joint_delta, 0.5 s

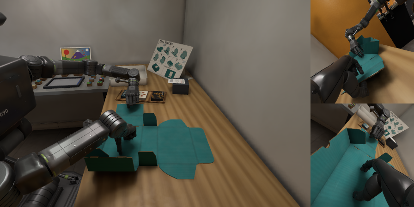R joints 85 27 -81 82 98 -59 -35, 538 -14 17, 0 1 -100, 11 99 1, 70, tips 16 2 124, 24 86 125, 6 89 125, -10 40 65, -22 40 59. L joints 72 56 -69 73 140 -72 -88, 522 245 32, 2 -44 -90, -3 90 -44, 13, tips 16 -21 106, 19 -54 108, 6 -44 74, -10 -40 67, -21 -39 60. Torso joints 188. Base. Camera 695 -546 539, -3 86 -51, 100 3 -1

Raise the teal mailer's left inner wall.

R490501497498497507494498t499503500i500502500m500500500l500500500 L574496465568394521625487t501487497i502510494m500500496r500500496l500500497 B500500500
